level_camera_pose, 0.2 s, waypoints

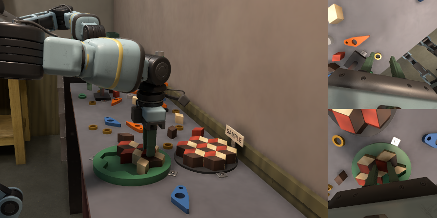R -23 348 769, 0 100 0, 30 0 -95, 26. L -264 315 1280, 0 100 1, -68 1 -73, 43. Base. Camera 401, 1 30 95, 100 -5 0
R494587442500600500530500405026 L434579570500600501432501427043 B500500500

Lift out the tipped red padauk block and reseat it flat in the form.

R494588442500600500530500405022
